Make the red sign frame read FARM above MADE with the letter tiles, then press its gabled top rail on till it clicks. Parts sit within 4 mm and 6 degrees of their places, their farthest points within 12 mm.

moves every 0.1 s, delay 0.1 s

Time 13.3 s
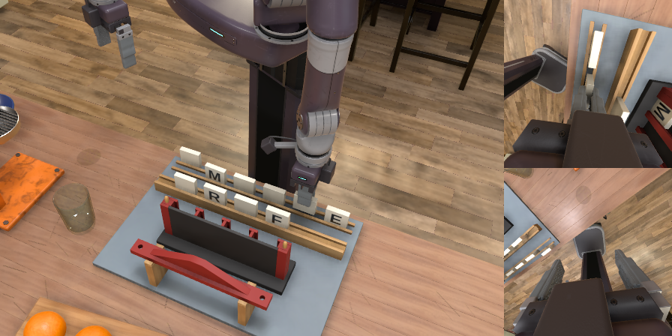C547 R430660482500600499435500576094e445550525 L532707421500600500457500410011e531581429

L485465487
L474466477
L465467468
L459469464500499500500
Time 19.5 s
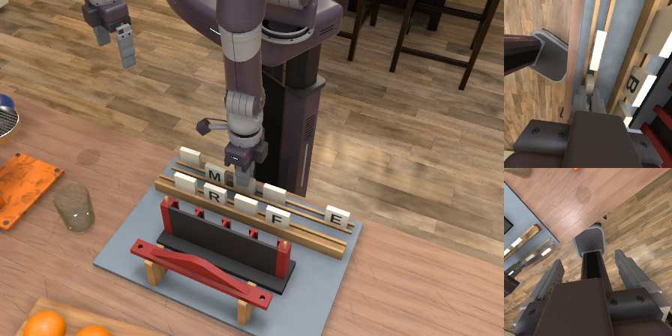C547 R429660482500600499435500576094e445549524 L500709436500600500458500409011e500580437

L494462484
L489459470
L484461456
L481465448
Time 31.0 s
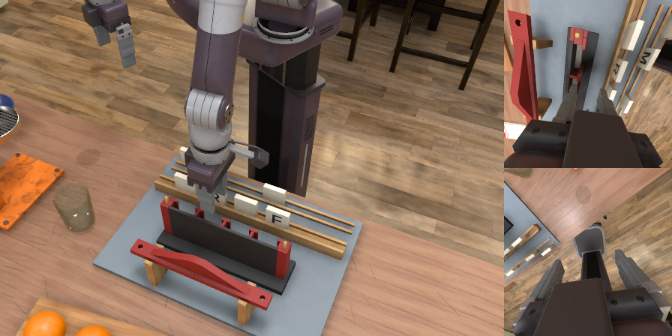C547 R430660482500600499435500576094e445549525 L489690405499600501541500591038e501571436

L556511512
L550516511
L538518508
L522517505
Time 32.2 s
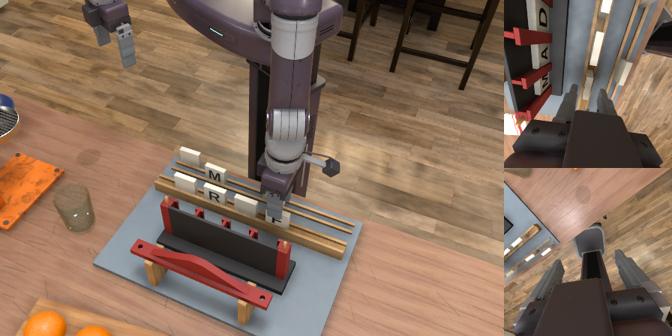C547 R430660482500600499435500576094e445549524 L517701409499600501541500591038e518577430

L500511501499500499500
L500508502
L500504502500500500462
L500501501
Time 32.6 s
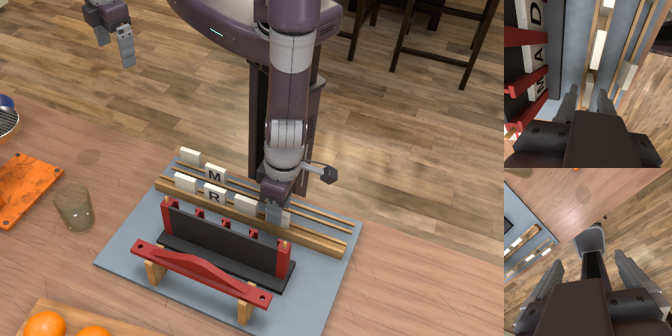C547 R430660482500600499435500576094e445549525 L517705409500600500541500591038e518580429

L500500501
hold
L500498501
L500492501
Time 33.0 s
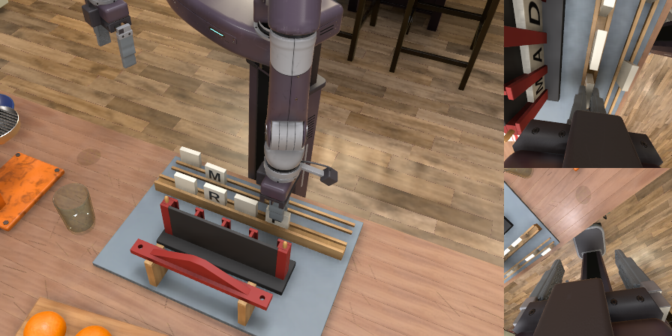C547 R430660482500600499435500576094e445549524 L517706409500600501541499591011e518581428

L500484501499498500500
L499476498499487500500
L498473495500473500500
L498476492500459500500
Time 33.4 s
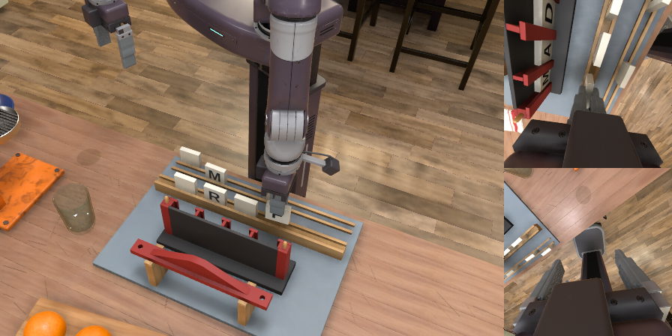C547 R430660482500600499435500576094e445549525 L517697408500600500523500597011e518574432

L497482490500449500500
L497486490500444501500
L497486489500442501500
L497486489500442501500
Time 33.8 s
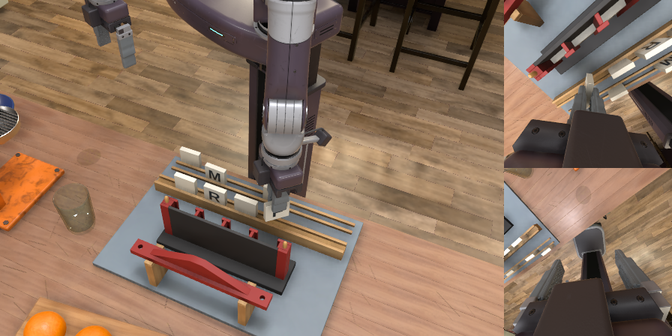C547 R430660482500600499435500576094e445549524 L516692404500600500458500591011e517571434

L497486488499443500500
L497487488499443500500
L496487488500443500500
L496488488500443501500
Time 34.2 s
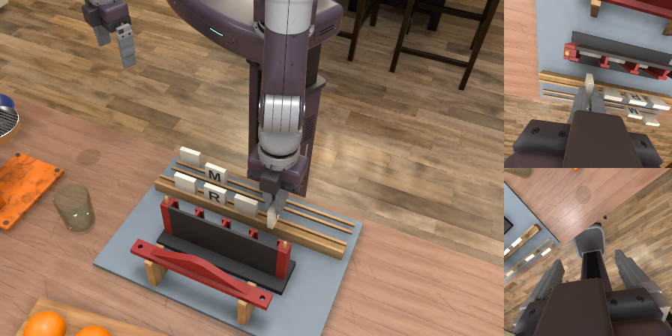C547 R430660482500600499435500576094e445549525 L514686397500600499402501520011e516568435

L497489487499443501500
L497490486499442500500
L496490486499443500500
L496491484499444501500
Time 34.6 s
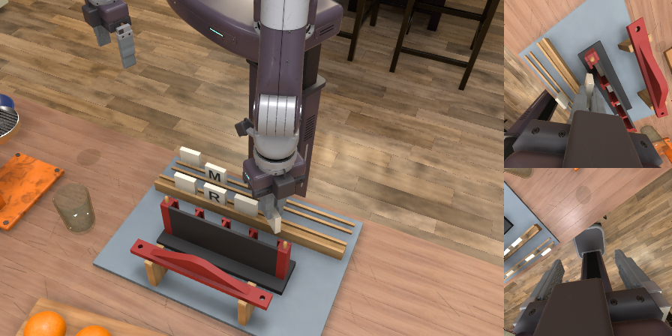C547 R430660482500600499435500576094e445549525 L512682391501600499419501442011e515568434

L495493484499449501500
L496500487500466500500
L497505491500485500500
L499505496499495500500
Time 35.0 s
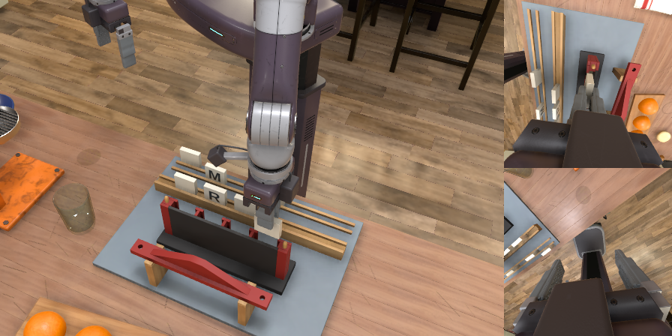C547 R430660482500600499435500576094e445549525 L510682385501600500457501410011e514571431

hold
hold
hold
hold
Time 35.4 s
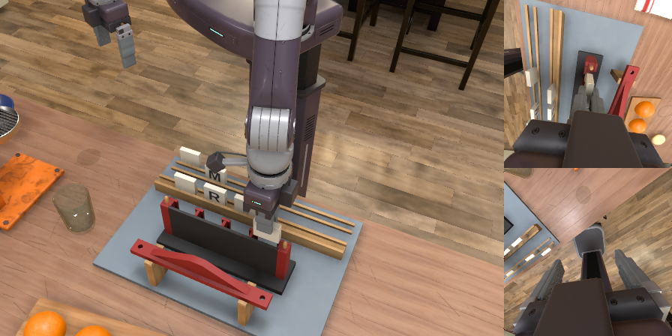C547 R430660482500600499435500576094e445549525 L510682385501600499459500409011e514571430

hold
L499501501501500501500
L499503501
L500507501501501501500
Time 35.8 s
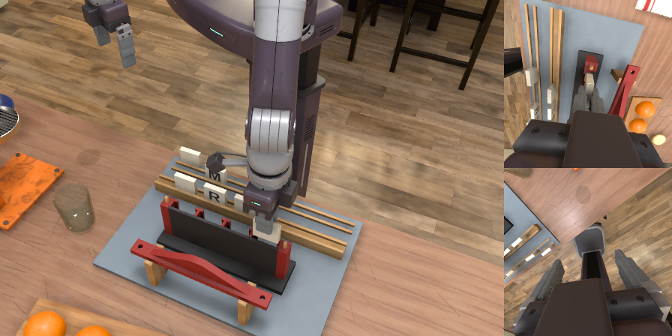C547 R430660482500600499435500576094e445549525 L510683384501600500459500409011e514572430

L500510502
L500515502
L500517502
L500515502
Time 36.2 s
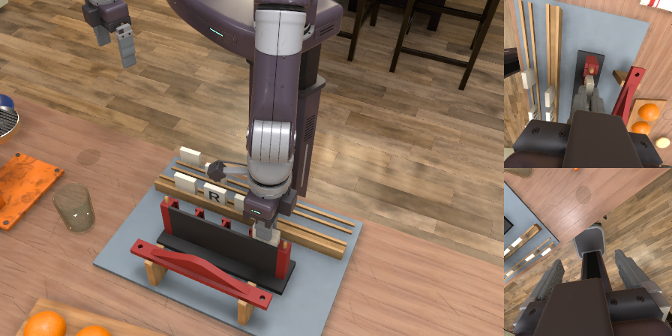C547 R430660482500600499435500576094e445549525 L510690385500600501458501409011e514576427

L500510502
L500504502
hold
hold
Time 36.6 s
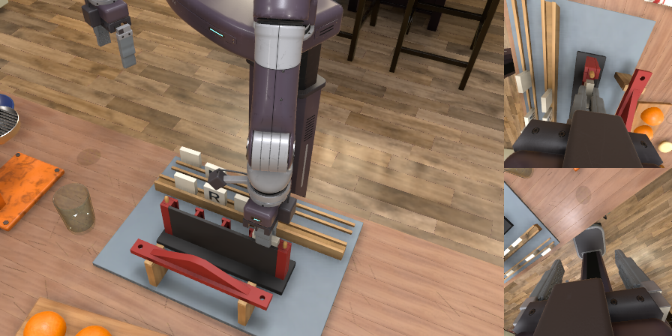C547 R430660482500600499435500576094e445549525 L510693385500600501458501409011e514578426

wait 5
L500499502500500500527
hold
hold
hold
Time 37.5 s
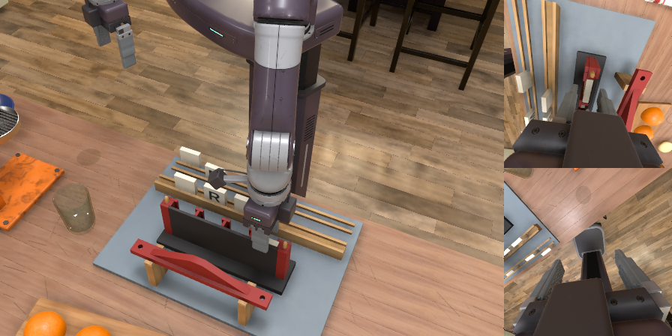C547 R430660482500600499435500576094e445549525 L510693385500600501458501409038e514578426

L499496503
L497492507
L490491517
L481494532
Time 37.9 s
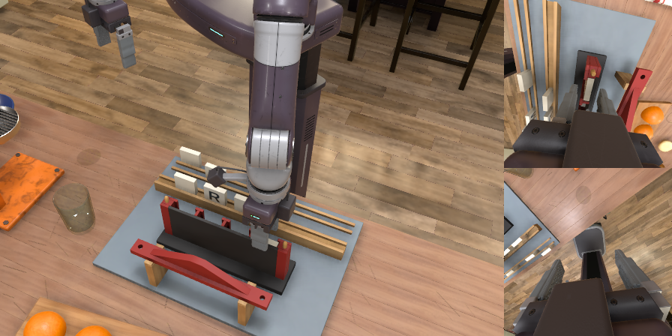C547 R430660482500600499435500576094e445549525 L509691386500600501458501409038e513576428

L473499545
L467504552500499500500
L465507556
L464509557
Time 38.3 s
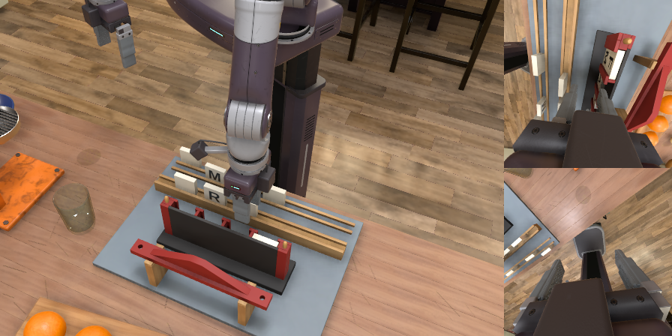C547 R430660482500600499435500576094e445549525 L498691405501600500459500409038e504570437

L464511557
L465512557
L465512558500499501500
Re500499500 L464513558e466508527
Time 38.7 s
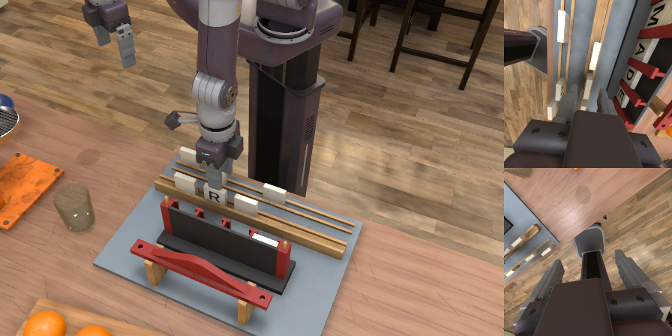C547 R430660482500600499435500576094e445549524 L485696429501600500459500409038e491571446

Re500499500 L465514556e469512533
L468515553501500501500
L474514544
L483512530
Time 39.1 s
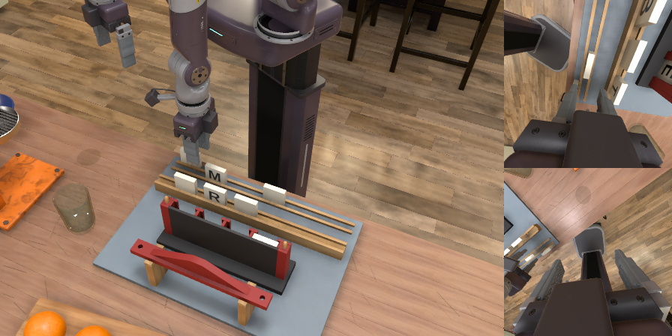C547 R429660482500600499435500576094e445549524 L474701449500600500460500408038e482574456

L490507515
L495502505
hold
hold
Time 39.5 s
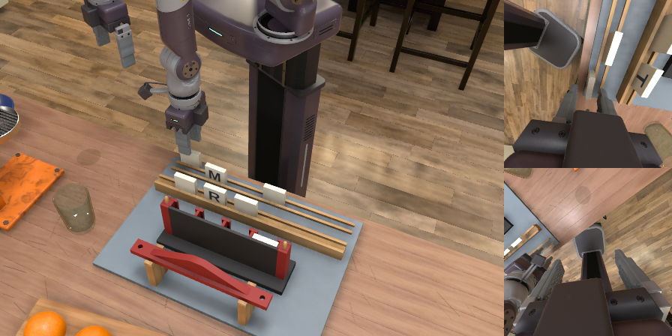C547 R429660482500600499435500576094e445549524 L469705457500600500460500408038e476578461

hold
hold
L499499500
L499499500
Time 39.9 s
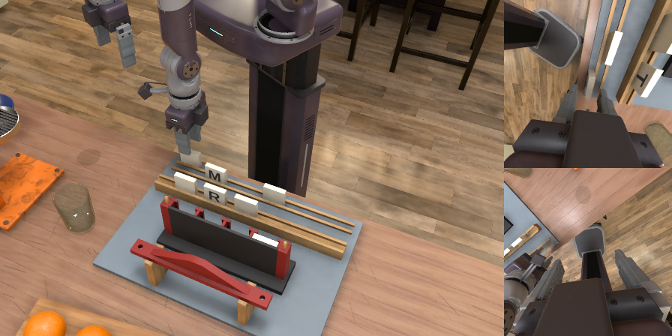C547 R429660482500600499435500576094e445549524 L469705457500600500460500408038e477578462

L500500500
hold
hold
hold
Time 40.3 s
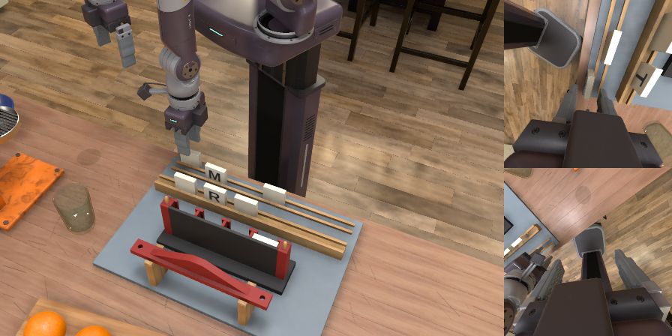C547 R429660482500600499435500576094e445549524 L469705457500600500460500408038e477578462

L501504499
L501509498
L501511499
L501511501
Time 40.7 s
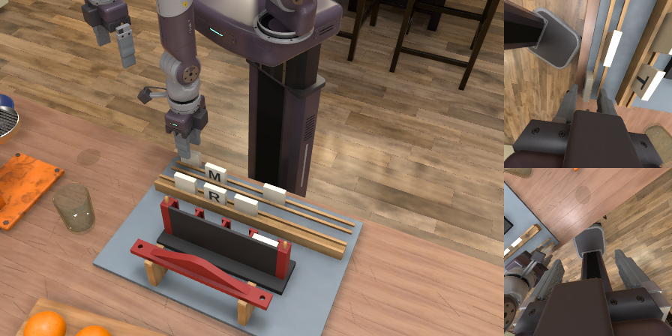C547 R429660482500600499435500576094e445549524 L469708456500600500460501408038e477580461

L501509501
L501505501500500500462
L500502501
hold
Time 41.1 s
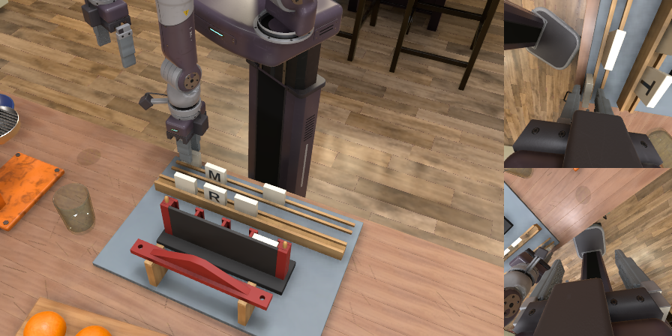C547 R429660482500600499435500576094e445549524 L469711456501600501460501408014e476584461

hold
L500498501
L501492501
L501483500
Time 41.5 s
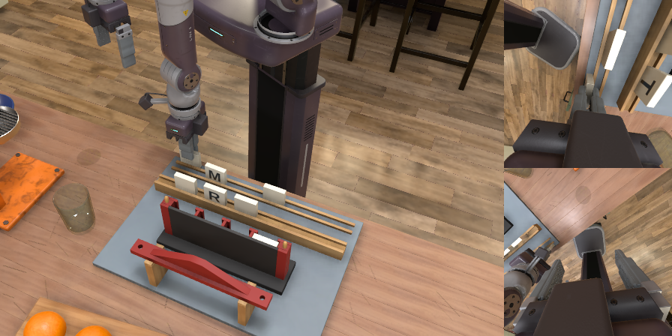C547 R429660482500600499435500576094e445549524 L469711456501600501460501408011e476584461

Re499500500 L504471493e504473494
Re501500500 L509464484e510466489
L517463469
L524467456500501499500
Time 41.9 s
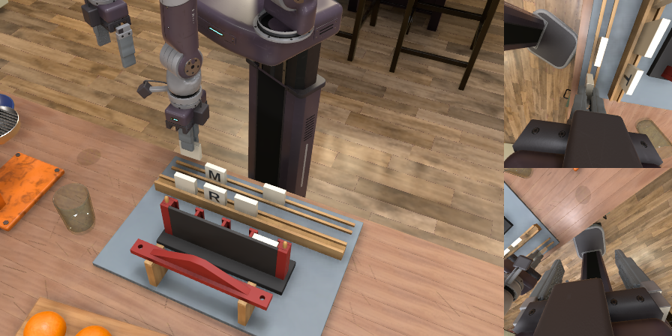C547 R429660482500600499435500576094e445549524 L471698451500600500460500409011e479574459

L528472447
L530476444
L530479443
L530482443498501498500
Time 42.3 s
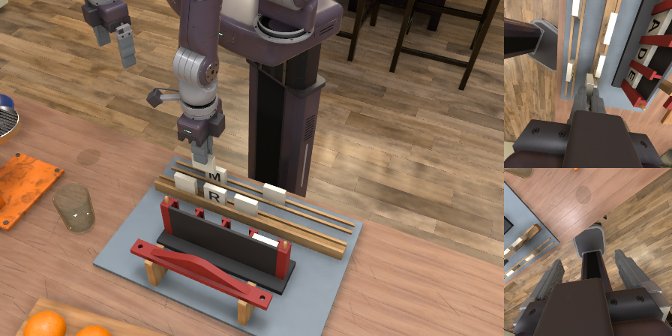C547 R430660482500600499435500576094e445549524 L482687426500600501459501409011e496564449

L530485443
L529488443
L528491445
L526494450
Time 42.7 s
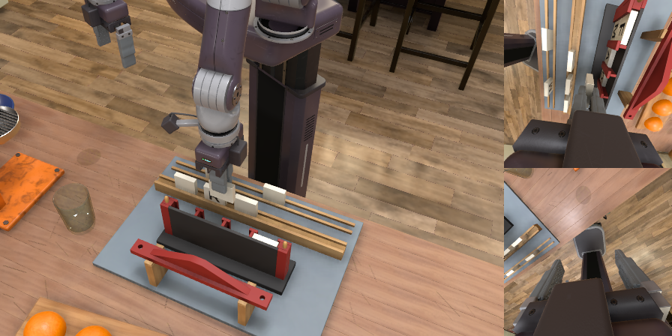C547 R429660482500600499435500576094e445549524 L491682405500600501458501409011e502565442

L519499464
L512502479
L505502491
hold
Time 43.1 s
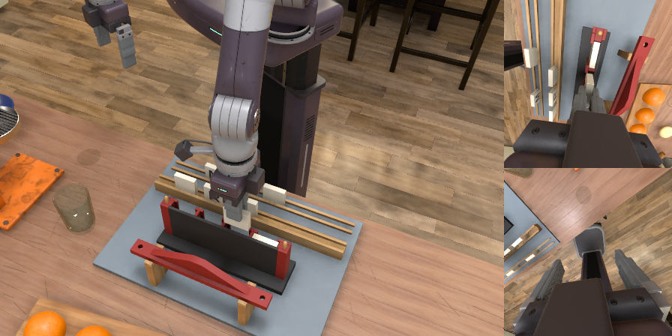C547 R430660482500600499435500576094e445549525 L497683390501600500458501409011e507570433

hold
hold
hold
L501499501
L501498502
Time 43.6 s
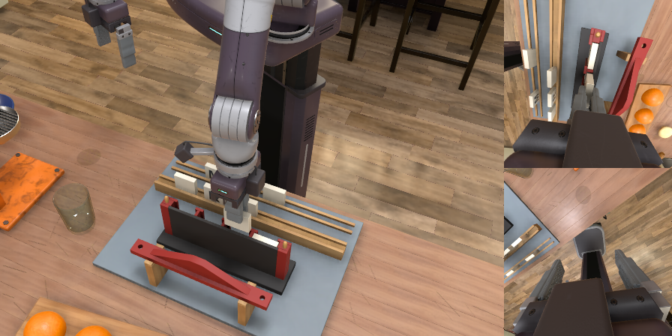C547 R430660482500600499435500576094e445549524 L497683390501600500458500409011e506570433

L501498502
hold
hold
L500500502500500501500
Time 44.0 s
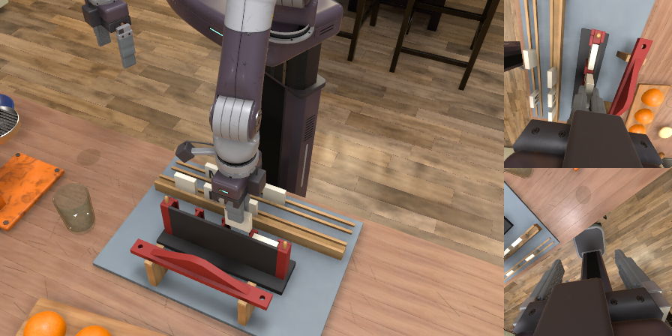C547 R430660482500600499435500576094e445549524 L497682390501600500458500409011e507570433

L499503502501500501500
L500507502
L500511501
L500515502
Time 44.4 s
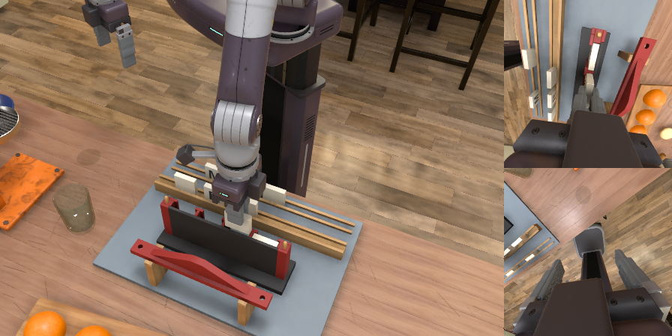C547 R430660482500600499435500576094e445549524 L497686391500600501458501409011e507572432

L500518502
L500515502
L500510502
L500504502
